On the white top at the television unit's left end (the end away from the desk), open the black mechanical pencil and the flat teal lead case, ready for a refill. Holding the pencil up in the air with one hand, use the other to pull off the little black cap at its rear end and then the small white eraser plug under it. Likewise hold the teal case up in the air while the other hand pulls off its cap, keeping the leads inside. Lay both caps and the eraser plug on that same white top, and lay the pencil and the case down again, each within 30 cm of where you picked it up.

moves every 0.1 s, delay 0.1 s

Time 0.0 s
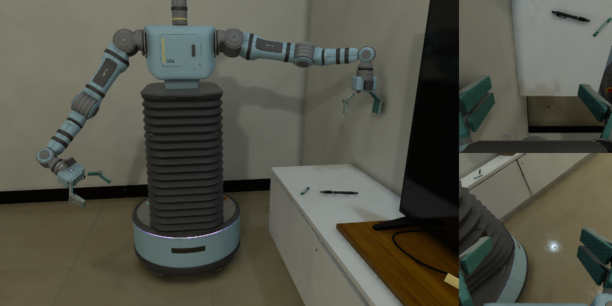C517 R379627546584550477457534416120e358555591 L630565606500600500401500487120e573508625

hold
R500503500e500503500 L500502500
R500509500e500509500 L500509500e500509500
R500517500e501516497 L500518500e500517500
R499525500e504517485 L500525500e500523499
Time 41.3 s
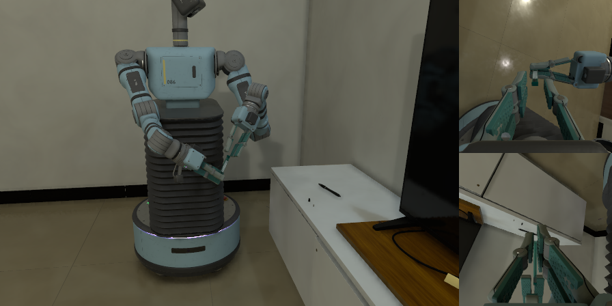C517 R488604525574560532445525580004e423558561 L499584537461577449426441468026e526583608

hold
L499504497
L498507494
L499505496501501501500
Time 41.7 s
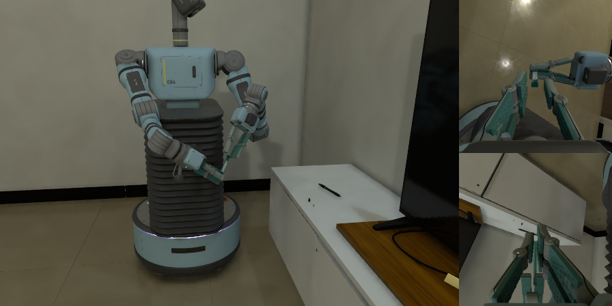C517 R488603525574560532445525580004e423558561 L499585536461577449426441468026e525583608

hold
L500500500500500500500
hold
L499500500500500500474
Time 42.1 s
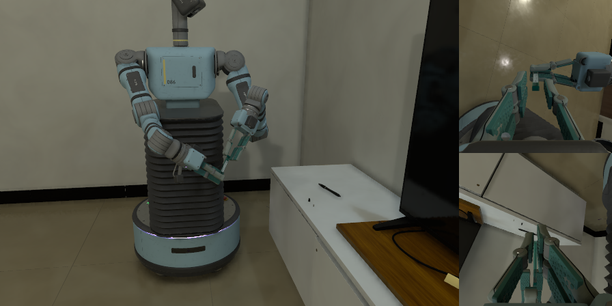C517 R488604525574560532445526580004e423558561 L499586535460577450426441468026e524583608

hold
hold
hold
hold
hold
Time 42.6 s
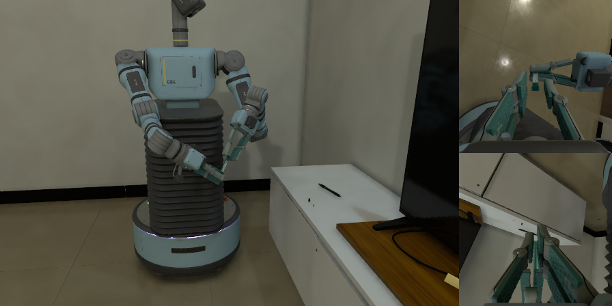C517 R488603525574560532445526580004e423558561 L498586535460577450426441468026e524583608

hold
hold
L501498501
L502496502
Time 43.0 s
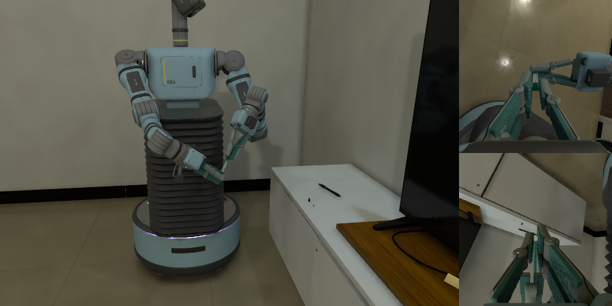C517 R488603525574560532445526580004e423558561 L498586535460577450426441468011e524583608

L503494503
L503494504
L503495503
L501497502500500500500
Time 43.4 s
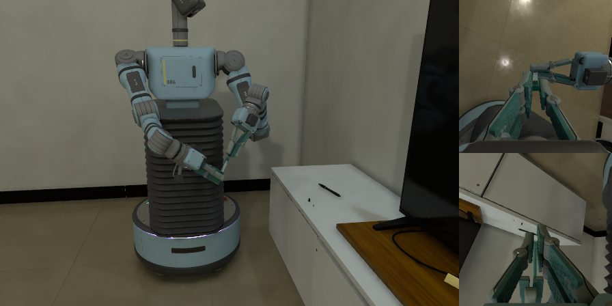C517 R488604525574560532445526580004e423558561 L499585536460577450426441468011e527582608

hold
L500500500
hold
L505498503
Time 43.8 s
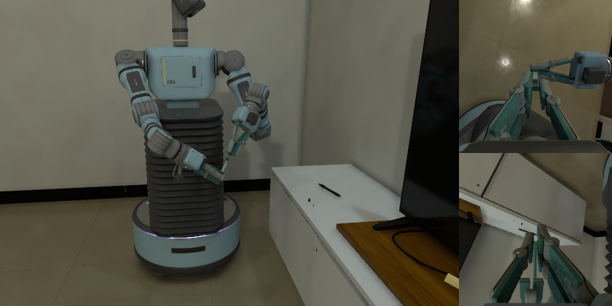C517 R488603525574560532445526580004e423558561 L500584537460577450426441468011e528582608

L513494509502499499500
L524500513505498497500
L536514514509496495500
L544526513512495493500
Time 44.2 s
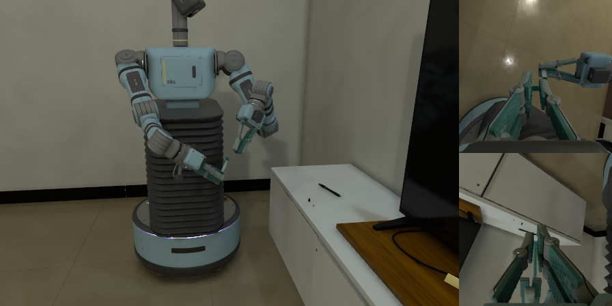C517 R488603525574560532445526580004e423558561 L507584541463580453425444464011e535579610

L548531514513495492500
R500500500492493496500 L549532515513494491500
R500499500477481490500 L549532515513493491500
R500499500465472485500 L550532514513494491500
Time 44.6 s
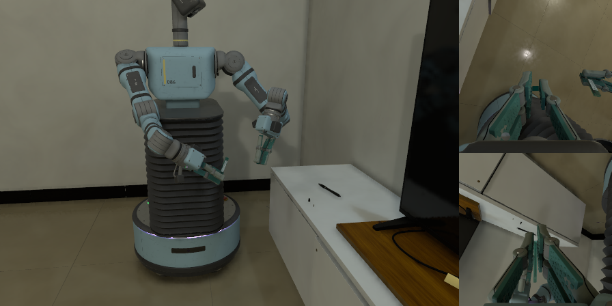C517 R488604525574559532441534573004e423557561 L526596546474590466424459450011e547572618

R500500500460469483500 L550533515514494491500
R500500500461469483500 L549532515513494490500
R500500500461469483500 L548531515513494490500
R500500500469475487500 L550532515514494490500
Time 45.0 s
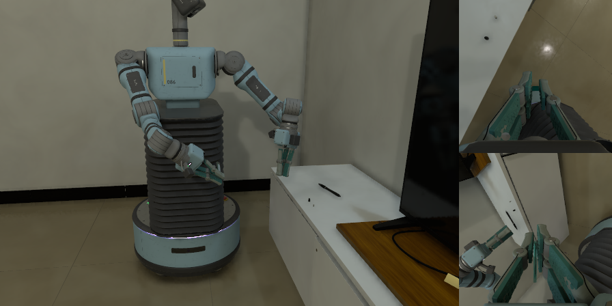C517 R488603525574559532435575513004e423558561 L547610552486597482425478438011e552569621

R500500500484487493500 L549531514513494490500
L540532512511495491500
L525533508507497493500
L512531504503498495500
